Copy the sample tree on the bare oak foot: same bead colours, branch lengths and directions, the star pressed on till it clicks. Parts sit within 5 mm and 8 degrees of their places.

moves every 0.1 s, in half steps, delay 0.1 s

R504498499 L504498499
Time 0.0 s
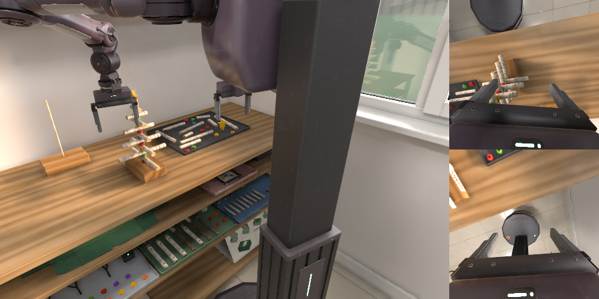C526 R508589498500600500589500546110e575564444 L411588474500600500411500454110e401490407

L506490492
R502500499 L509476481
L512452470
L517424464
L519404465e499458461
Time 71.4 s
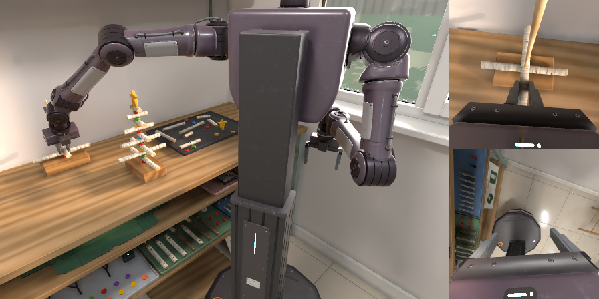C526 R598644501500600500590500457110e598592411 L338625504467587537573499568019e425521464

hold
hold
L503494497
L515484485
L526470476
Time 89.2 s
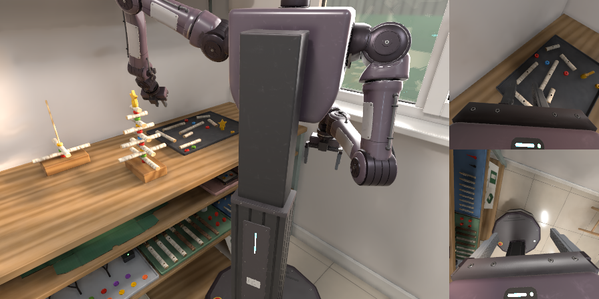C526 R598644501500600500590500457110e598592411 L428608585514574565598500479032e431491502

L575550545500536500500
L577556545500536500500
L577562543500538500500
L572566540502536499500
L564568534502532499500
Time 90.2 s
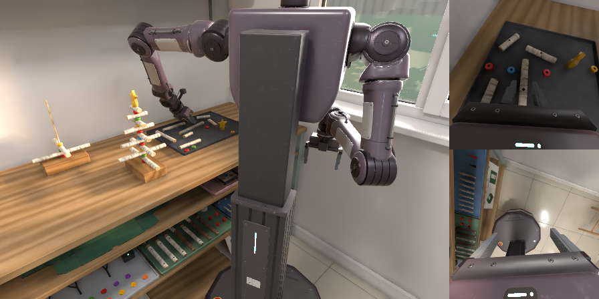C526 R598644501500600500590500457110e598592410 L457636603541574553580500439032e431524517

L501500498
hold
hold
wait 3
L499512498
L499524496501502502500
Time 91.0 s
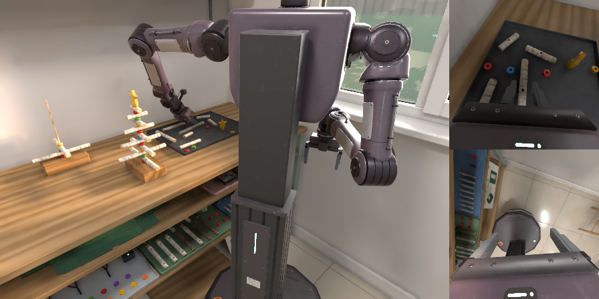C526 R598644501500600500590500457110e598592411 L457636603541574553580500440032e431524518

L499528496
L499524498
L501516498
L501508498
L501502498
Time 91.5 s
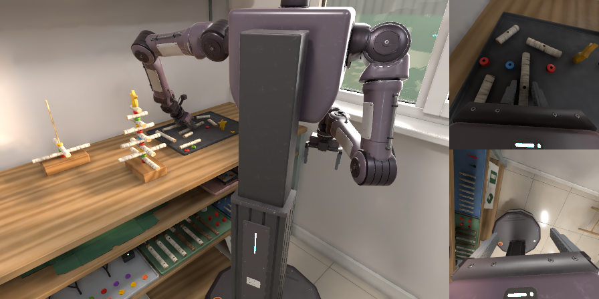C526 R598644501500600500590500457110e598592411 L457643603541574553579500439032e433530519

hold
hold
hold
L501498498502498499469
hold
L501498498500500500500
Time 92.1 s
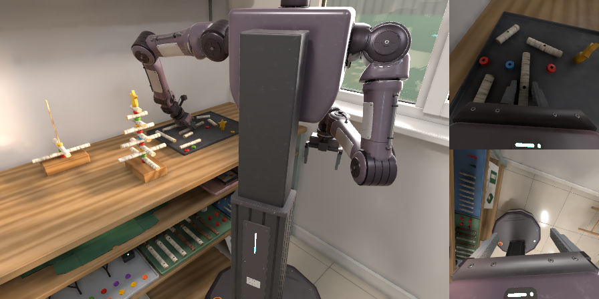C526 R598644501500600500590500457110e598592411 L457643603540574554580500440028e433530519

hold
hold
hold
L501484496
L501464496
L500438494500498500500
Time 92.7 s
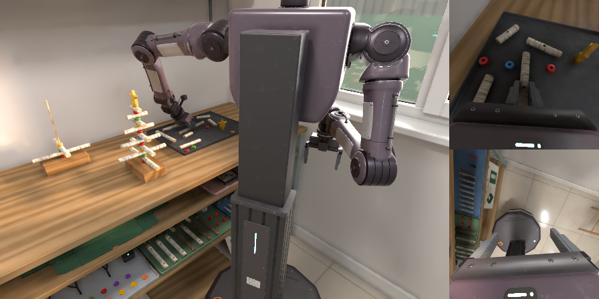C526 R598644501500600500590500457110e598592411 L457641603540574554580500439019e432527518

L497416488500494500500
L493412481500486500500
L488422479500474500500e491430467
L483434478499466498500e495438466
L479440477501462498500
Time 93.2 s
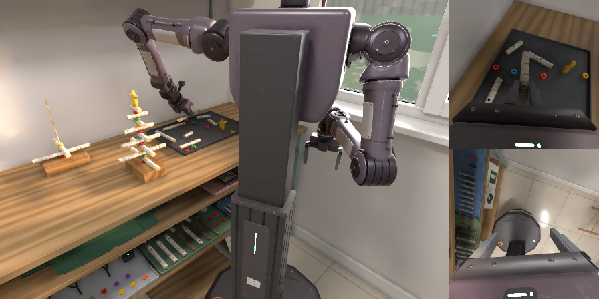C526 R598644501500600500590500457110e598591411 L455621599532574559588500452019e429507511

L476448474500462500500
L473450472500464500500
L471454471500464500500
L470458469500464500500
L468462468500462500500
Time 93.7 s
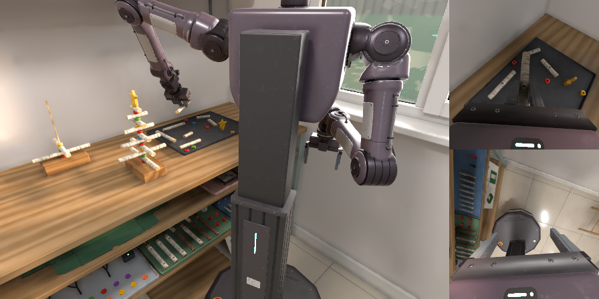C526 R598644501500600500590500457110e598592411 L448609593512574566598500482019e430495504

L466464468500462500500
L466466468500464500500
L465466466500464500500
L463468465500464500500
L463470465500462500500
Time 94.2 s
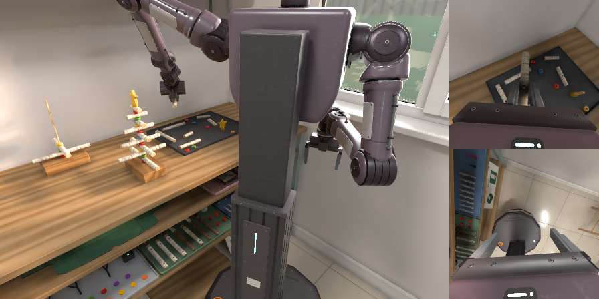C526 R598644501500600500590500457110e598592411 L437598584486574565598499521019e433484494

L462474463500462500500
L460474463501464502500
L459474464501464502500
L458476462500462500500e501494481
L458478462500462500500
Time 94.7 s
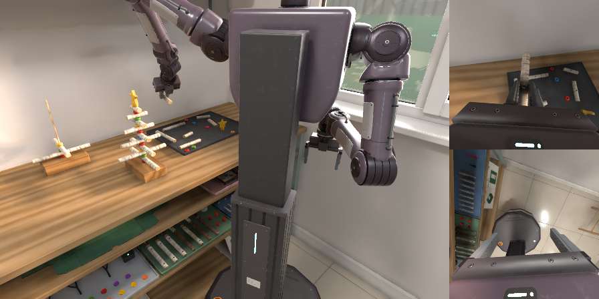C526 R598644501500600500590500457110e598591411 L426591574464574557584500554019e435479488

L460478462500464500500
L457480460498464501500
L457480460498462501500
L457480458500462500500
L455482459500462500500
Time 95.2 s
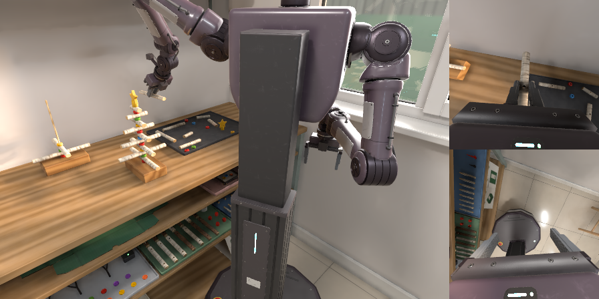C526 R598644501500600500590500457110e598591411 L415586564447574540560500580019e436478486

L455484459500462500500
L455484459500464500500
L455484459500464500500
L452484457500462500500
L454484457500462500500
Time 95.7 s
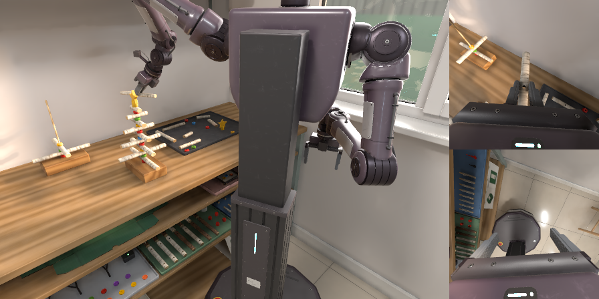C526 R598644501500600500590500457110e598591411 L402582553436575520529499596019e436478487

L452486457500462500500
L453486459500464500500
L452486457498464501500
L452486457498464501500
L452488457501464502500
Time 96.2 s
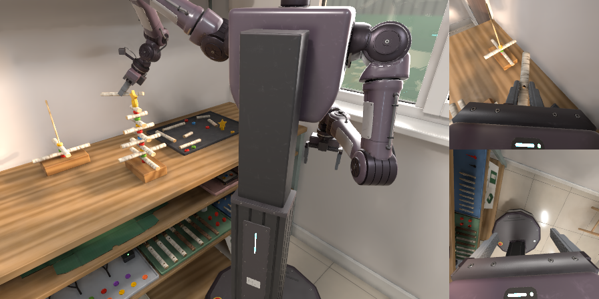C526 R598644501500600500590500457110e598591411 L388579542434575496494500600019e436479489

L450488456501462502500
L448488457500462500500
L449488459500464500500
L449488459500464500500e498510523
L448490457500464500500e505504540
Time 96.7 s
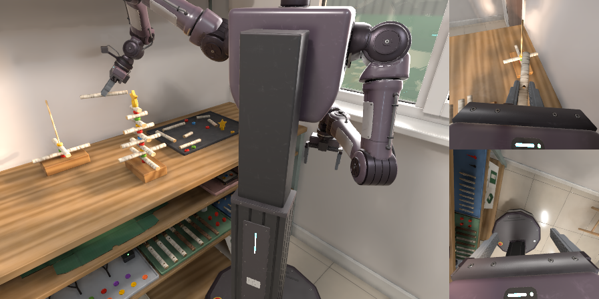C526 R598644501500600500590500457110e598591411 L374576531439575473459500591019e434481494

L446488457500462500500e507504548
L442488456500466500500e499518540
L435488454501472502500
L426486452501482502500
L418484453500492500500
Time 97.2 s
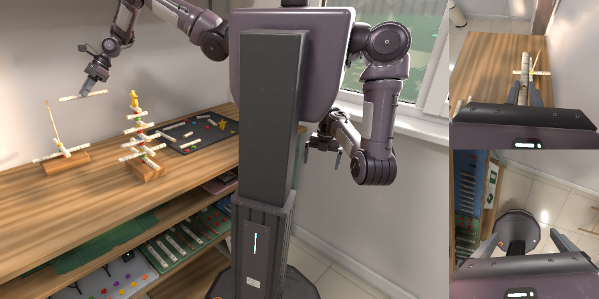C526 R598644501500600500590500457110e598592411 L357574520450575456433500574019e434486502

L422484460
L438484474
L461486486
L479492493
L490494495
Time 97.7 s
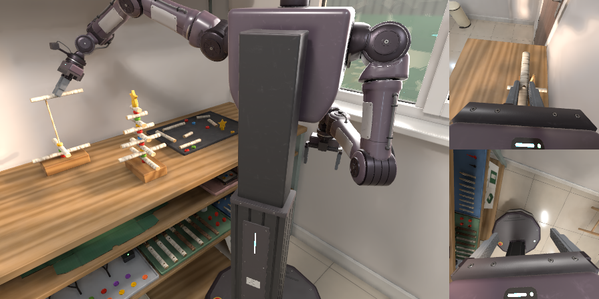C526 R598644501500600500590500457110e598591411 L340570512452575454432500573019e432491505

L497496497
hold
hold
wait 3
L503500495
hold
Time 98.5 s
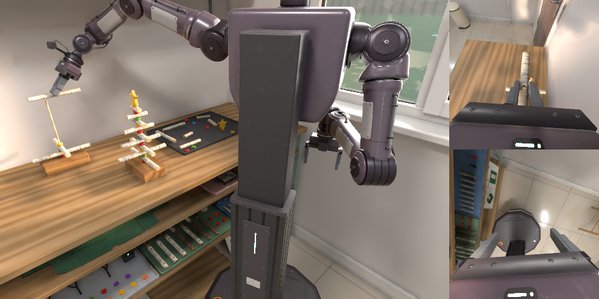C526 R598644501500600500590500457110e598592411 L339570512451575455432500573019e432492506

hold
hold
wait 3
L479498493
L460498491
L457502489
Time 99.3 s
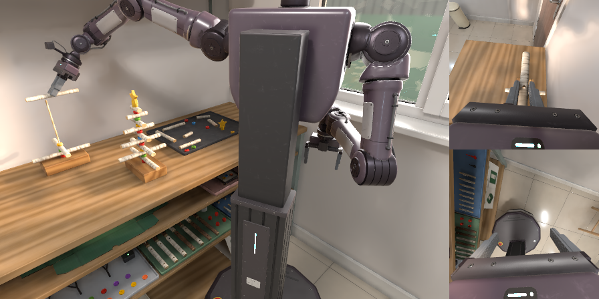C526 R598644501500600500590500457110e598592411 L335570511452575454432500573019e431496508

L466504491
L484506494501500502500
L498508494
L503512495
L503518497
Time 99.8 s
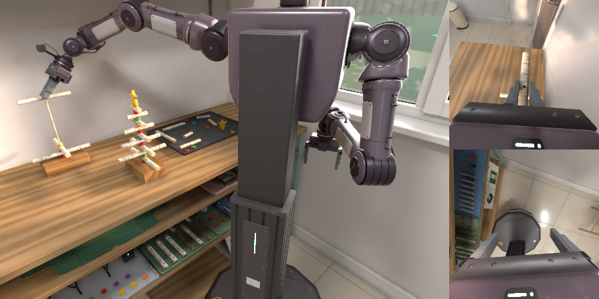C526 R598644501500600500590500457110e598591411 L330573510451575455432500573019e430502510

L501536498
L501556498
L501576498
L501588498
L503594497
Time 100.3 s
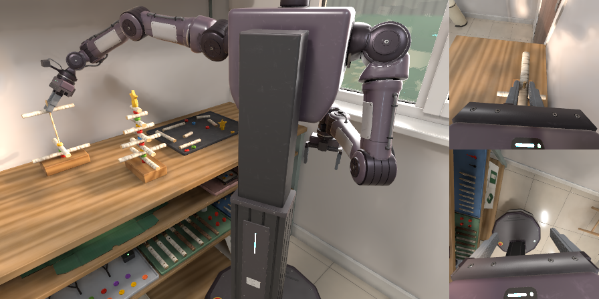C526 R598644501500600500590500457110e598592411 L330590511451575454432500573019e429513512

L503594497
L503594497
L503590497
L501568498
L501542498
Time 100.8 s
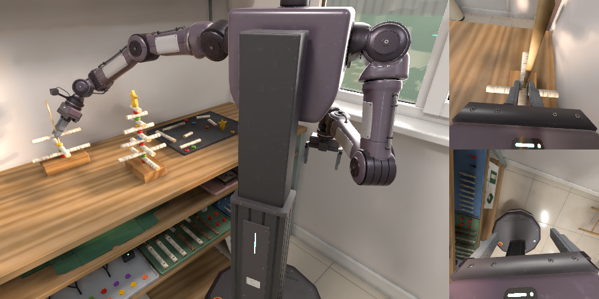C526 R598644501500600500590500457110e598591411 L330614510451574454432500573019e431529516

L503520497
L503510497
hold
hold
hold
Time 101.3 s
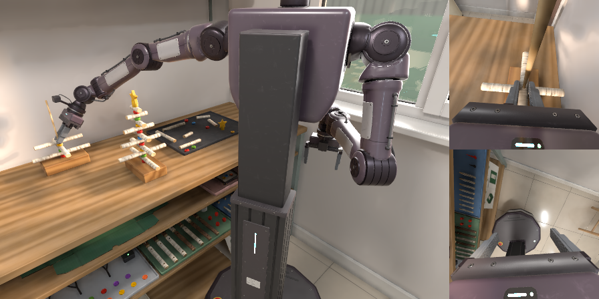C526 R598644501500600500590500457110e598591411 L330619511451575455432500573019e432537515

hold
hold
hold
L503496497
hold
L503496497
hold
hold
L503496497500500500513
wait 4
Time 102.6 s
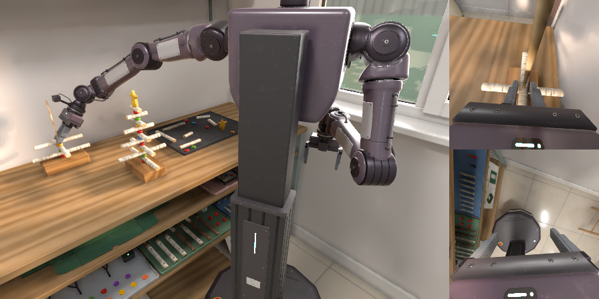C526 R598644501500600500590500457110e598591411 L330618511451574454432500573032e432537516

hold
L506496498
L517486510
L529472523
L547460541
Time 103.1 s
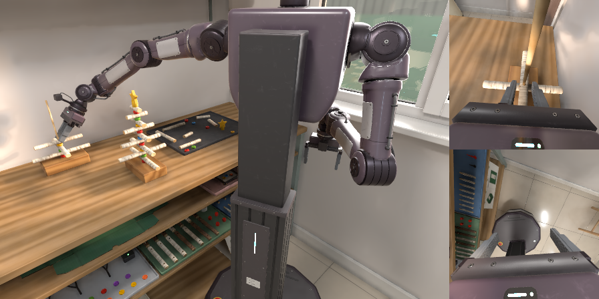C526 R598644501500600500590500457110e598591411 L333615514451574455432500573032e432531517

L565460552500502500500
L576468562500510500500
L576478570500522500500
L575488574500530500500
L576494576500532500500
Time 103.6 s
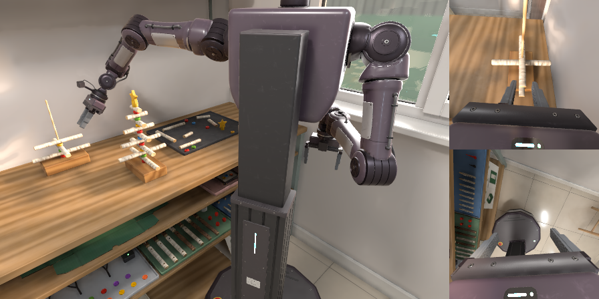C526 R598644501500600500590500457110e598591411 L352608532445574462443500582032e428514511

L576498578500532500500
L576502578500532500500
L576504576500532500500
L576506576500532500500
L576508578500534500500
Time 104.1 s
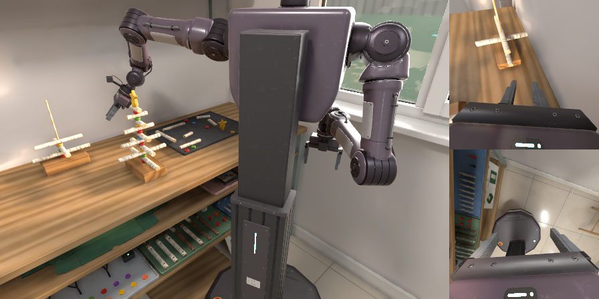C526 R598644501500600500590500457110e598591411 L373609554436574481471500596032e428512510

L576508578500534500500
L576510576500532500500
L576512576502532499500
L578514577502532499500
L578516577500534500500
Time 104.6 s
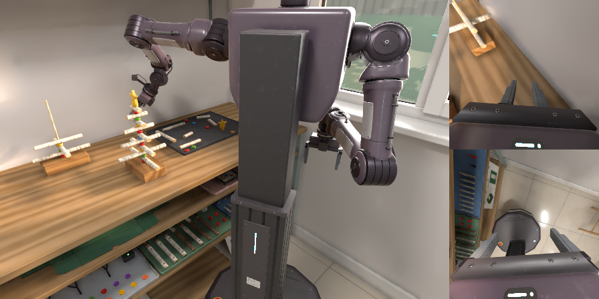C526 R598644501500600500590500457110e598591411 L392612574433574500500500600032e429516514

L576518578500534500500
L576518578500534500500
L576520578500534500500
L576522576502534499500
L576524576502534499500
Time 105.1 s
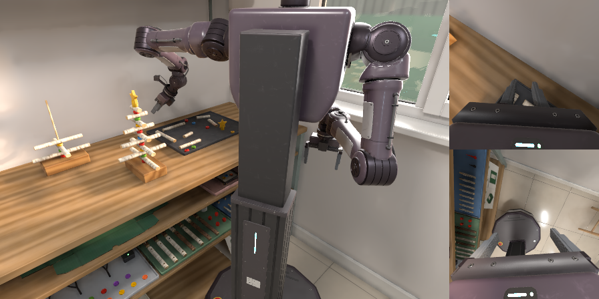C526 R598644501500600500590500457110e598591411 L413618597436574521531500595032e433525521

L576526576500534500500
L576530576500534500500e531532535
L575534574502536499500
L572538571502536499500
L566542562502534499500
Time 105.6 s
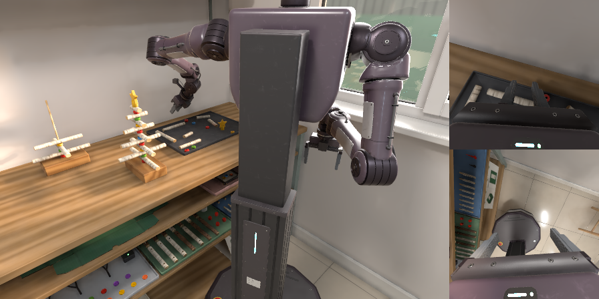C526 R598644501500600500590500457110e598591410 L435628620448575542563500578032e442536531

L552536550502526499500
L537528535500518500500
L522520519
L512510507502502499500
L504502501
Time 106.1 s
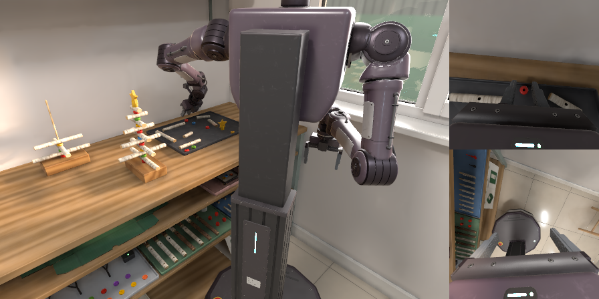C526 R598644501500600500590500457110e598591410 L444636630454574549573500568032e448542535

hold
hold
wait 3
L499498496
hold
L499498498
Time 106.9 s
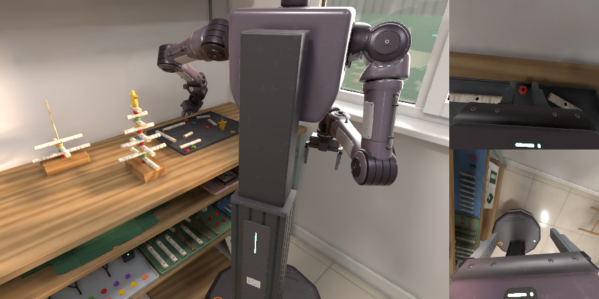C526 R598644501500600500590500457110e598591410 L444636629455574549573500568032e448542535

hold
hold
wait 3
L501510498
L501524498
L501528498
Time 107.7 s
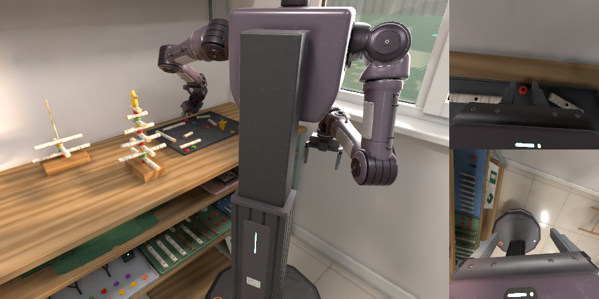C526 R598644501500600500590500457110e598591410 L444639630455574549573500568032e450544536

L501522496
L501516496500502500500
L499508498
L499502498
hold
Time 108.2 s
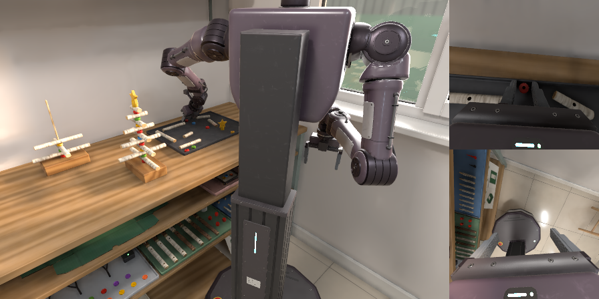C526 R598644501500600500590500457110e598591410 L444643630455574549574500568032e452546536

hold
L501496498500500500468
hold
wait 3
L501498498
L501494496
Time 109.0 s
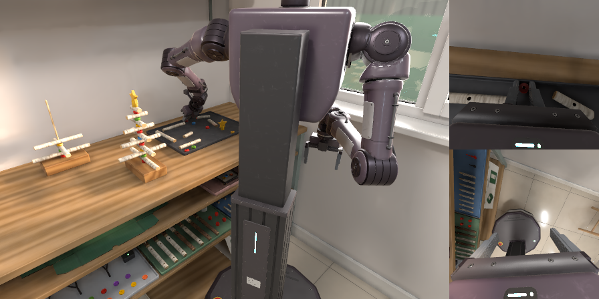C526 R598644501500600500590500457110e598591410 L444643630455575549574500568021e452546536

L502476493
L499454488
L476438476501496502500
L450430462500494500500
L434430450500486500500
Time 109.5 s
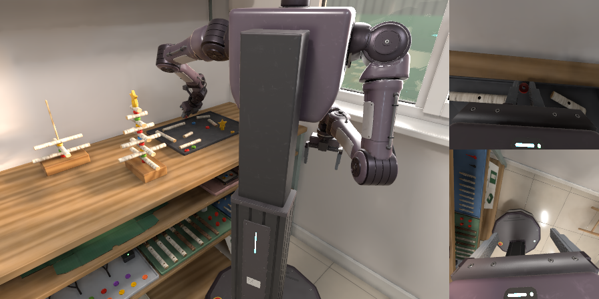C526 R598644501500600500590500457110e598591410 L441633626454574549573500569021e443537531

L428434444500478500500
L429438439500476500500
L428442437500474500500
L427446434498474501500
L424448432498474501500
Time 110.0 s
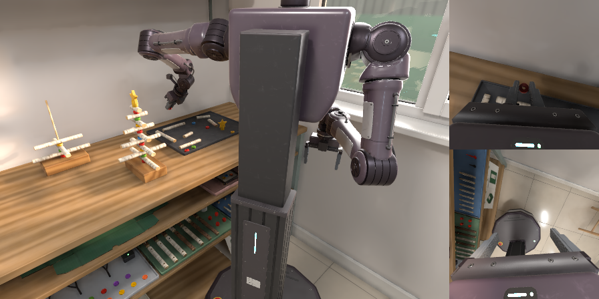C526 R598644501500600500590500457110e598591410 L421616611445574539557500582021e433525521

L424448432500474500500
L426450430500474500500
L427452427500476500500
L427454427500476500500e484468459
L427456427500474500500
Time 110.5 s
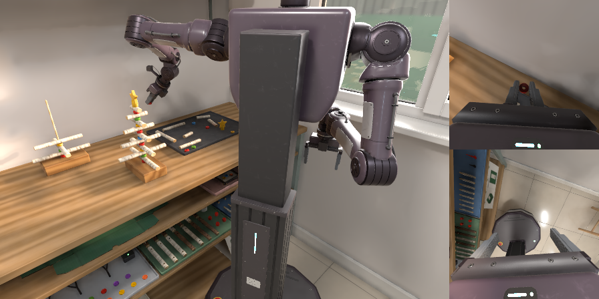C526 R598644501500600500590500457110e598591411 L402604594438574526538500592021e429515512

L429456427500474500500
L429456425498476501500
L429458425500476500500
L428458423500476500500
L428460423500476500500
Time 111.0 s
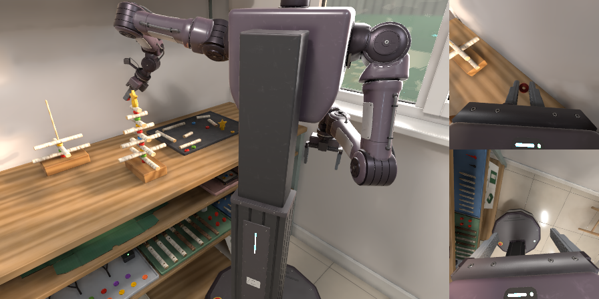C526 R598644501500600500590500457110e598592411 L380592572434574509513500599021e426504499

L430460422500476500500e498482463
L431462420500476500500
L431464420500476500500
L431462420501478502500
L435462417499478502500
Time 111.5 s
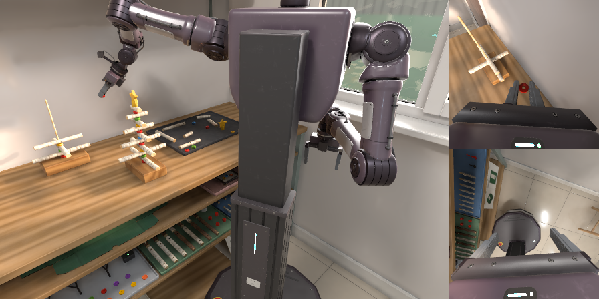C526 R598644501500600500590500457110e598592411 L361582551434575494491500600021e426498489

L437464416500478500500
L438468414500480500500e500496477
L439468411500482500500
L444472412
L451474416
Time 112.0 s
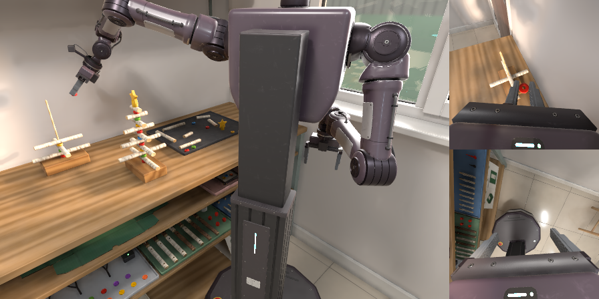C526 R598644501500600500590500457110e598592411 L343573528436575482473500596021e427495482

L467480428
L480486445
L490494465
L496496480
L500498492
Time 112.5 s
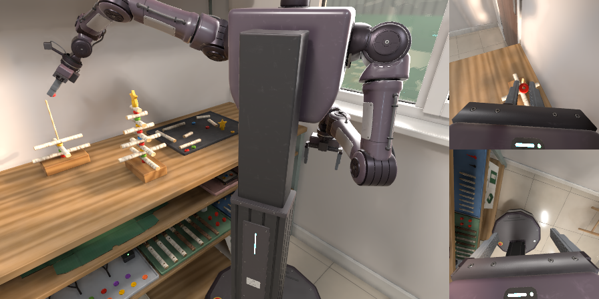C526 R598644501500600500590500457110e598592411 L336570513436574482473500596021e429492475

hold
hold
hold
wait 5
L488492495
L475488493
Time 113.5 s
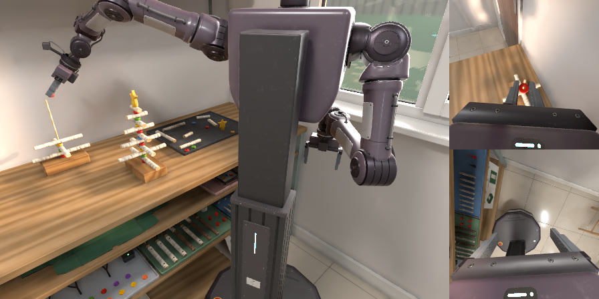C526 R598644501500600500590500457110e598592411 L335570512436574482473500596021e429492475

L475494493
L482502495
L491506496
L499510498
L501514498
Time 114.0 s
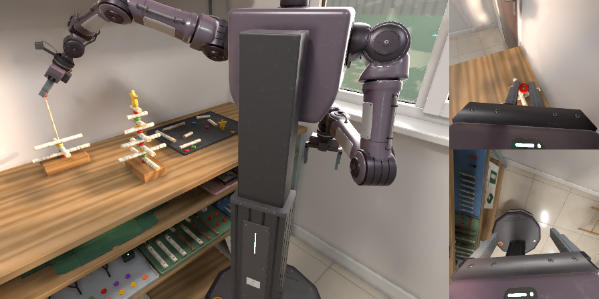C526 R598644501500600500590500457110e598592411 L330570511436575482473500596021e428494477

L501520498
L501534498
L502552499
L502570499e488538510
L502580499
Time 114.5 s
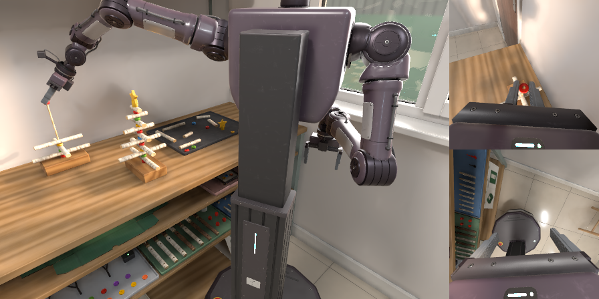C526 R598644501500600500590500457110e598592411 L330580511436574482473500596021e426500479

L503584497
L503582497
L504582499
L502578499
L502562499
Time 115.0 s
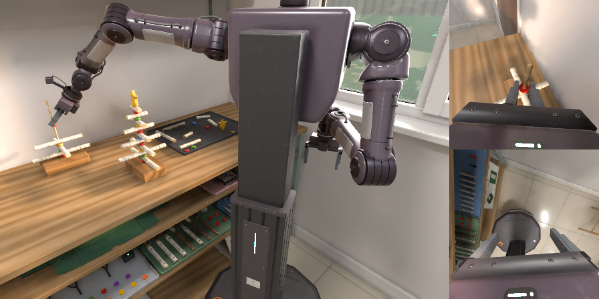C526 R598644501500600500590500457110e598591411 L330604511436574482473500596021e423511486

L503540497
L503520497
L503508497
L503502497
hold
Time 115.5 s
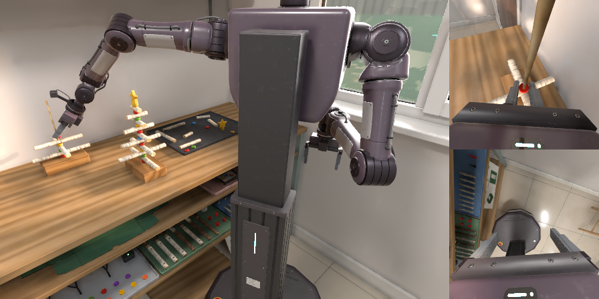C526 R598644501500600500590500457110e598591411 L330613511436574482473500596021e423515489

hold
hold
hold
L501498498500498500510
hold
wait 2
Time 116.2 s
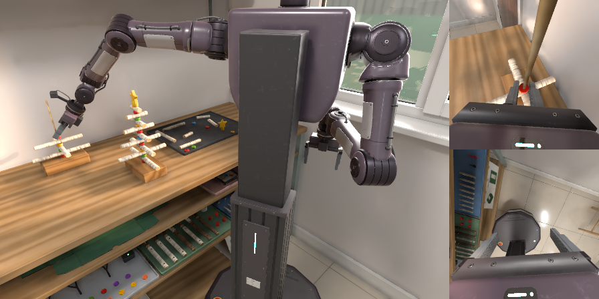C526 R598644501500600500590500457110e598591411 L330613511436574481472500596028e423515489

hold
hold
L513490501
L531478506
L551466512500504500500e501470460
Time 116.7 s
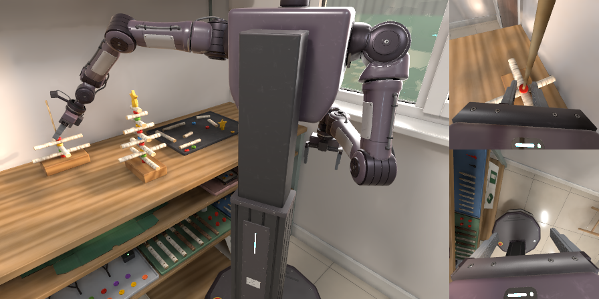C526 R598644501500600500590500457110e598591411 L331612511436574481472500596031e423514488

L572460525500512500500
L584464538500520500500
L590480553500528500500
L592496561500534500500
L593506563500534500500e504486486
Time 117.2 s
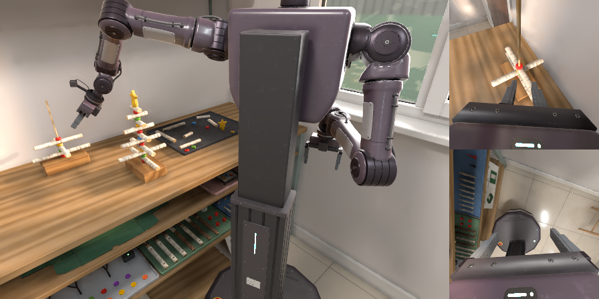C526 R598644501500600500590500457110e598592411 L353604522433574493489500599031e425502476

L591512563502532499500e502494493
L591516565502532499500e500498506
L591520563500532500500e498502515
L591522563500532500500e496506524
L589526564500530500500e496510530
